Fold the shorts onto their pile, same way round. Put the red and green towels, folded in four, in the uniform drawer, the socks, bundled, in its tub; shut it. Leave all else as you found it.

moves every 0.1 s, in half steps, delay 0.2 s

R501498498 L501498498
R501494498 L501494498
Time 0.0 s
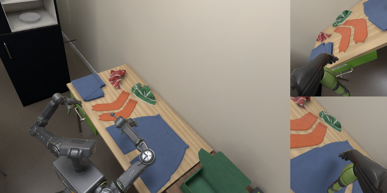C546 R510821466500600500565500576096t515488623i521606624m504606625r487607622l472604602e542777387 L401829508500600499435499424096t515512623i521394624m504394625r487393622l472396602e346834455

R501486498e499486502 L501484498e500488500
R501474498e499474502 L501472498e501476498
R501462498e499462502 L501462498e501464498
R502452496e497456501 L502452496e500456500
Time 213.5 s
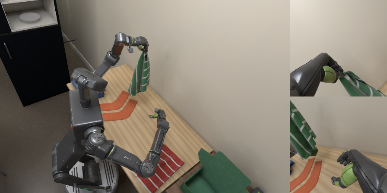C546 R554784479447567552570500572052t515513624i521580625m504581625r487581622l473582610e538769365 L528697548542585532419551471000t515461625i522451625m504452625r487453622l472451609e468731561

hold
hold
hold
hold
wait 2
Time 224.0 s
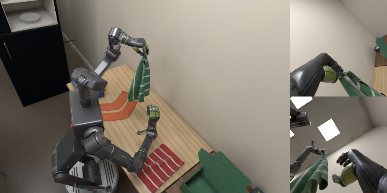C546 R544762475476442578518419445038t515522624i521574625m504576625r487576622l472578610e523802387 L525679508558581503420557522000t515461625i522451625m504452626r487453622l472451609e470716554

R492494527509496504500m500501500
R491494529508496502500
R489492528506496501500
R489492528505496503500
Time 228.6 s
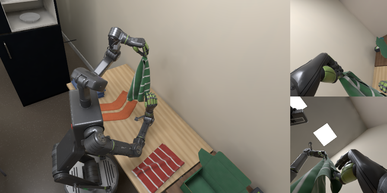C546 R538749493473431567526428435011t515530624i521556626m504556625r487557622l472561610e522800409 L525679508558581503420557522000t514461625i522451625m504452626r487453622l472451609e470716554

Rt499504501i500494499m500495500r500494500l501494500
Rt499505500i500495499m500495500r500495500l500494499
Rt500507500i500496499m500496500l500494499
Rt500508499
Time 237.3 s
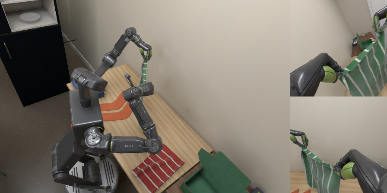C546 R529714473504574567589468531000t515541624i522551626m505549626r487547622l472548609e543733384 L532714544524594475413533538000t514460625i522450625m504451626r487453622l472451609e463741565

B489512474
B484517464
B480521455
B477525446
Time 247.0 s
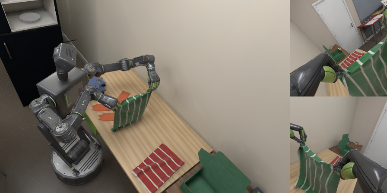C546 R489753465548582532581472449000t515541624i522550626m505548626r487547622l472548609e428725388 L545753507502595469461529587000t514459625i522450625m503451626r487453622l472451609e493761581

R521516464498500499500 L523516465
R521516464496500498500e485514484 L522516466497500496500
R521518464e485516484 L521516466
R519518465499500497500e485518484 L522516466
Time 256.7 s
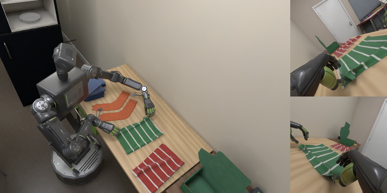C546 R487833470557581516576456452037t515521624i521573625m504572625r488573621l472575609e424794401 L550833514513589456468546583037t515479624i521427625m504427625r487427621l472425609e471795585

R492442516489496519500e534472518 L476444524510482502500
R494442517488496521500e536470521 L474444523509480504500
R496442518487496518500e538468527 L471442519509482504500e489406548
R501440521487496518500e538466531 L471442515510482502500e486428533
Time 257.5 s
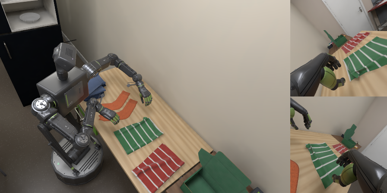C546 R484809478534594503587469462037t515521624i521573625m504572625r488573621l472575609e439781410 L540809525520594473445534577037t515479624i521427625m504428625r487427621l472425609e462766606

R513466510493498510500e527442522 L481466502505490503500
R506482505e515466511 L489482499504494502500
R500492500
L496496498
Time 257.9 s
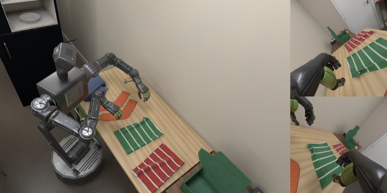C546 R487800482523597496591477466037t515521624i521573625m504572625r488573621l472575609e446770416 L535800527520596480436528572037t515479624i521427625m504428625r487427621l472425609e458767608

hold
hold
B500499503
B499496508
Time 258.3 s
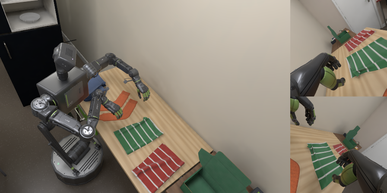C546 R487799482523597496591477467037t515521624i521573625m504572625r488573621l472575609e446768416 L535799527520596481436527571037t515479624i521427625m504428625r487427621l472425609e459767608

B498493514
L493496497 B497490519
B497487525
B496485530
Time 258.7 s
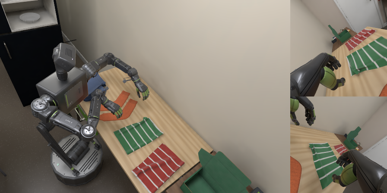C546 R486799483523597497592477469037t515521624i521573625m504572625r488573621l472575609e447768416 L533799530521596482433527569037t515479624i521427625m504428625r487427621l472425609e455767608

B495482536
B495479541
B495477546
B494475550
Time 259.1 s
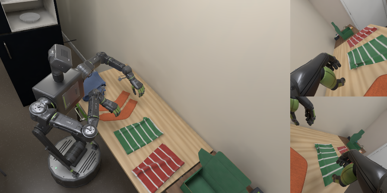C546 R482799487523597499595477479037t515521624i521573625m504572625r488573621l472575609e449768416 L523799538522596484427527562037t515479624i521427625m504428625r487427621l472425609e439767608

B493473554
B493470559
B493468563
B493466567
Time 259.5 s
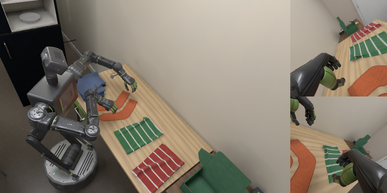C546 R474799493523597503597477494037t515521624i521573625m504572625r488573621l472575609e453768417 L507799550525596488418528550037t515479624i521427625m504428625r487427621l472425609e414767606

B493465570
B492463573
B492462575
R496498498 B492461578
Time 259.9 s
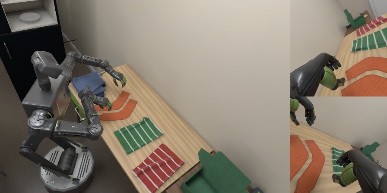C546 R463799498522597508596477515037t515521624i521573625m504572625r488573621l472575609e458768419 L483799560527596493409528532037t515479624i521427625m504428625r487427621l472425609e381767596

B492460580
B491459582
B491458583
B491457584
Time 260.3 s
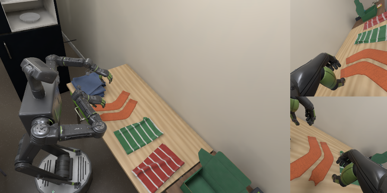C546 R449799501519597513590477537037t515521624i521573625m504572625r488573621l472575609e463768424 L453799566528596500404528509037t515479624i521427625m504428625r487427621l472425609e347767577

B492457584
B492457584
B491458584
B491458584
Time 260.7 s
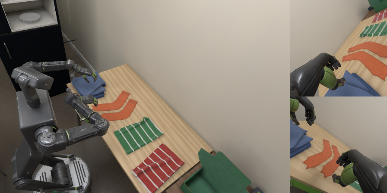C546 R433799499516597518577477559037t515521624i521573625m504572625r488573621l472575609e467768429 L421799564527596507405528484037t515479624i521427625m504428625r487427621l472425609e315767547

B492458583
B492459581
B492460579
B492461577
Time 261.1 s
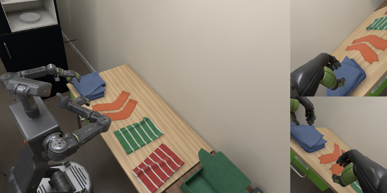C546 R419799495511597521560477577037t515521624i521573625m504572625r488573621l472575609e469768435 L390799554524596513412528460037t515479624i521427625m504428625r487427621l472425609e292767511

B492462575
B492464572
B492466568
B493468564
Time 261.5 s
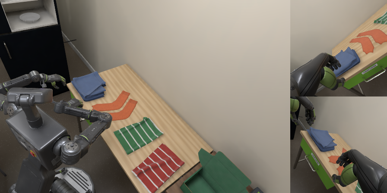C546 R407799488505597523540477589037t515521624i521573625m504572625r488573621l472575609e470768441 L366799538520596519424528441037t515479624i521427625m504428625r487427621l472425609e280767473

B493469561
B493471557
B494473553
B495476548
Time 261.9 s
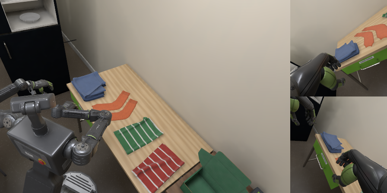C546 R399799479501597523522477595037t515521624i521573625m504572625r488573621l472575609e470768447 L348799521516596522437528427037t515479624i521427625m504428625r487427621l472425609e277767439

B495478544
B495481539
B496484533
B496486527
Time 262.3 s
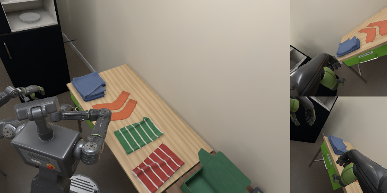C546 R394799473497597523508477597037t515521624i521573625m504572625r488573621l472575609e469768450 L338799507513596524448528419037t515479624i521427625m504428625r487427621l472425609e280767414

B497489522
B498492517
B499494512
B499497506
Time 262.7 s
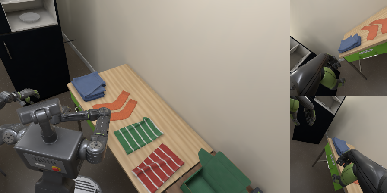C546 R392799468495597523500477597037t515521624i521573625m504572625r488573621l472575609e468768452 L333799498511596525455528415037t515479624i521427625m504428625r487427621l472425609e283767400

hold
hold
hold
hold
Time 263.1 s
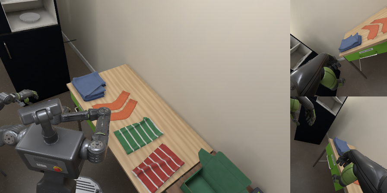C546 R391799468495597523499477597037t515521624i521573625m504572625r488573621l472575609e467768453 L332799496511596525456527414037t515479624i521427625m504428625r487427621l472425609e284767396

hold
R504502497 L504502497
R501514498e496516500 L501514498e500516500
R501530498e496532500 L501528498e500534500
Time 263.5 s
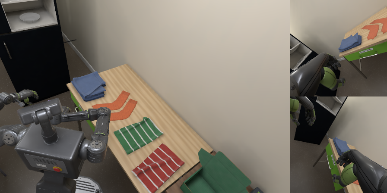C546 R391799468495597523499477597037t515521624i521573625m504572625r488573621l472575609e467768453 L332799496510596526456528414037t515479624i521427625m504428625r487427621l472425609e284767396

R502542496e496544500 L502542496e500544500
R502550496e498548499 L502550496e501546498
R501548498e498548499 L504548497e501544498
R503540499e498542499 L503538499e500542500
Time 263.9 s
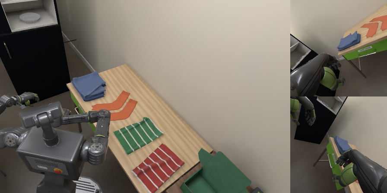C546 R391807468495597523499477597037t515521624i521573625m504572625r488573621l472575609e467775453 L332807496511596525456527414037t515479624i521427625m504428625r487427621l472425609e284773396

R503536499e497540501 L503534499e500540500
R502538496e496540500 L501538498e500542500
R502540496e496540500 L501538498e501544498
R501536498e496538500 L501534498e500542500
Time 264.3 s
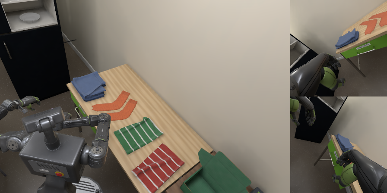C546 R391817468495597523499477597037t515521624i521573625m504572625r488573621l472575609e468785453 L332817496510596525456527414037t515479624i521427625m504428625r487427621l472425609e284783396

R501524498e495534502 L503524499e500538500
R501508498
hold
R503498499
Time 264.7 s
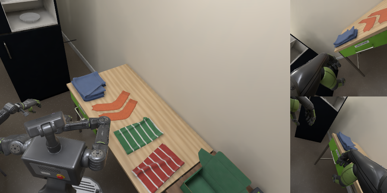C546 R391824468495597523499477597037t515521624i521573625m504572625r488573621l472575609e467793453 L332824496511596525456528414037t515479624i521427625m504428625r487427621l472425609e284792396

hold
L502500496
R503498499 L504500497t500502500i500498500m500497500r500497500l500498500
R513490501e508480506 L512508499504504497500
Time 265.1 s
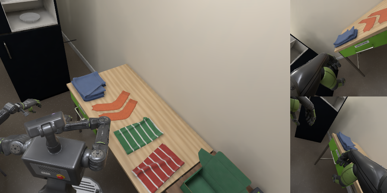C546 R391824468495597523499477597037t515521624i521573625m504572625r488573621l472575609e467793453 L332824496511596526456528414037t515479624i521427625m504428625r487427621l472425609e284792396

R523478507498498499500e524456511 L522516501510508494500
R538466513495496497500e537434511 L533526505514510489500
R549458518493496497500e554424508 L544534505518512486500
R553458518493496497500e559428501 L548538507520514485500
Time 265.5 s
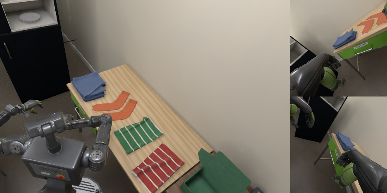C546 R394821469495598522497478598037t515521624i521573625m504572625r488573621l472575609e470789454 L335827497515594529454533418041t515481624i521425625m504425625r487424621l472423609e284793396

R556460517493496497500e558452494 L547536509520516485500e502508505
R556464517493496497500e558474490 L542536509519516487500e511534510
R558470518495496497500 L540534510519514487500e529580500
R561476520495496497500 L541534511518512486500e546608495
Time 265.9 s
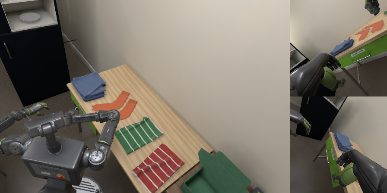C546 R406812473498599516494483598037t515521624i521573625m504572625r488573621l472575609e483775454 L346835499529587540449549429041t515481624i521425625m504425625r487424621l472423609e285795397

R564478519495498497500 L543530511514512489500e555606500
R568480521494498499500 L545530512511510490500e557592505
R569484522494496499500 L544532514511508492500e556578508
R569484522496496500500 L542530515511508492500e557566511
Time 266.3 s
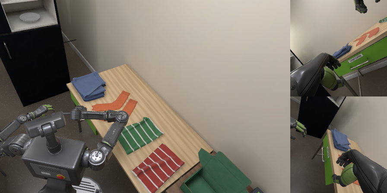C546 R419808478499599512491488599037t515521624i521573625m504572625r488573621l472575609e497772451 L355842503541579546449562440041t515481624i521425625m504425625r487424621l472423609e293815397

R568484519496498500500 L538528513509508491500e558560512
R568486519496498500500 L536526513509508491500e558552512
R570488520496498500500e549514466 L536526513508506493500
R570490520494496499500 L535524514508506493500
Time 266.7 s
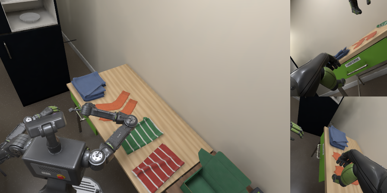C546 R435805483499600508489492599037t515521624i521573625m504572625r488573621l472575609e512771443 L364849506549572549450569448041t515481624i521425625m504425625r487424621l472423609e306830400

R570492520 L534524516509508491500
R570490520496498498500 L533522515509508491500
R571492518496498500500 L531520514508506493500
R571494518496498500500 L529520514508506493500
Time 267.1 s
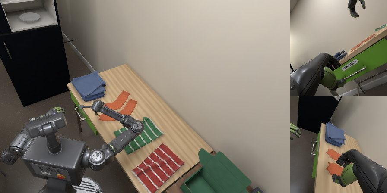C546 R450803488499600505486495599037t515521624i521573625m504572625r488573621l472575609e523773435 L372855510557565550452576456041t515481624i521425625m504425625r487424621l472423609e318839404

R567496516496498498500 L528518515508506493500
R555498515496498498500 L523514513507506494500
R540498510 L514508509504504497500
R521496503 L505502503
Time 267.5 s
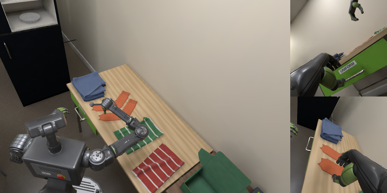C546 R465802492500600501485499599037t515521624i521573625m504572625r488573621l472575609e530774427 L379859514563559551455581463041t515481624i521425625m504425625r487424621l472423609e329844408

R505496498500500500500
R499498497
hold
hold
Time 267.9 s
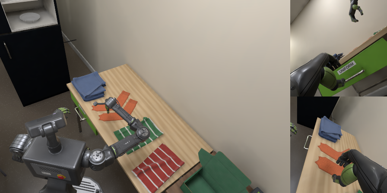C546 R469802493500600500484500599037t515521624i521573625m504572625r488573621l472575609e532774425 L380860515564558551455582464041t515481624i521425625m504425625r487424621l472423609e331844410

hold
R498498499 L500498500
R496498498
hold
L499498497
hold
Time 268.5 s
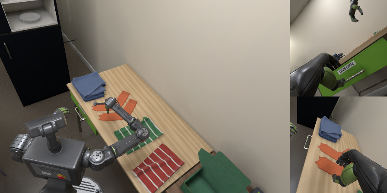C546 R468802493500600500484500599037t515521624i521573625m504572625r488573621l472575609e532774425 L380860515564558551455582464041t515481624i521425625m504425625r487424621l472423609e331844411

hold
L506506505t500496500i500502500m500501500r500504500l500503500
L516514512t501485497i500507499m500504499
L526520519501502498500t500495500i500503500m500501500
L532526522t501484496i500509498m500505499
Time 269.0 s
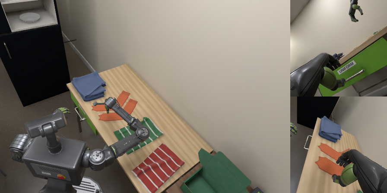C546 R468802493500600500484500599037t515521624i521573625m504572625r488573621l472575609e532774425 L381861515564558551455582464040t515481624i521425625m504425625r487425621l472423609e332845411

L535530525502502501500t499506502i500499501m500501501
L536530526
L536528526500502500500
L535530525i500498500
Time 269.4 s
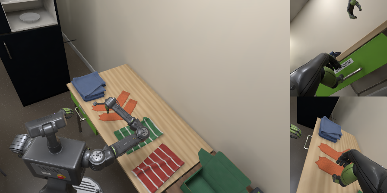C546 R468802493500600500484500599037t515521624i521573625m504572625r488573621l472575609e532774425 L387867520565557550455582465021t516468622i521433624m504429625r487428621l472426609e339845418

L535530525500502500500
L533528524
L526520519
L519514511
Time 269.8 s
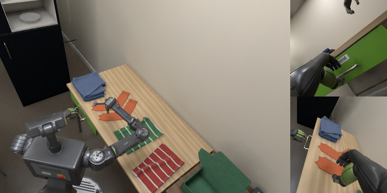C546 R468802493500600500484500599037t515521624i521573625m504572625r488573621l472575609e532774425 L395874526566557550455582466033t514477625i521429626m504428626r487428621l472426609e348843427

L509506504
L502500501
hold
hold
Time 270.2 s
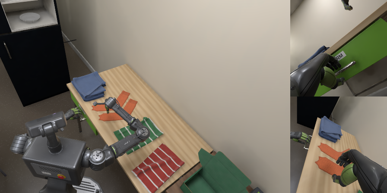C546 R468802493500600500484500599037t515521624i521573625m504572625r488573621l472575609e532774425 L400878530566557549455582466034t514477625i521428625m504428626r487428621l472426609e353841433

Lt501493500i500505500m500506500r500505500l500505500
hold
Li500505500m500506500l500505500
Lt500494500i500505500m500506500r500505500l501505500
Li500505500m500506500l501505500
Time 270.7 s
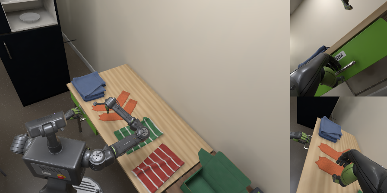C546 R468802493500600500484500599037t515521624i521573625m504572625r488573621l472575609e532774425 L400878530566557549455582466023t515472625i521433625m504433626r487432621l472430609e353841433

Lt500495500i500505500m500506500r500505500l500505500
Lt500494500i500506500m500506500r500505500l500505500
Lt500494500i500506500m500506500r500505500l500505500
Lt500494500i500506500m500506500r500505500l500505500
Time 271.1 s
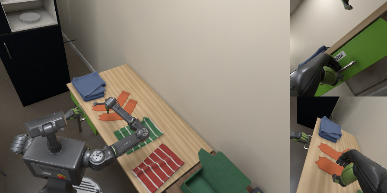C546 R468802493500600500484500599037t515521624i521573625m504572625r488573621l472575609e532774425 L400878530566557549455582466012t515466625i521438626m504440626r487437621l472436609e353841433

Lt500499499i500506500m500501499r500505500l500505500
Lt500491497i500505498m500503498r500501500l500507500
Lt502476490i499511495m500507496r501503499
Lt505463481i499517491m500511495r501505498
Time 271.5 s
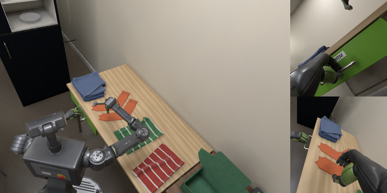C546 R468802493500600500484500599037t515521624i521573625m504572625r488573621l472575609e532774425 L400878530566557549454582466005t515464625i521443626m504443626r487442622l472442609e353841433

Lt505462479i499519491m501512494r501506497l501502499
Ll501503499
Lm501510495
Lm500508496
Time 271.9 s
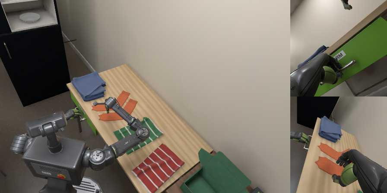C546 R468802493500600500484500599037t515521624i521573625m504572625r488573621l472575609e532774425 L400878530565557550454582466000t516460624i527446625m504446625r488443621l473445609e353841433

Li491517492r500504499
L500494496
hold
L499492497499502497500
L498492499t506465480r501506498l503504499
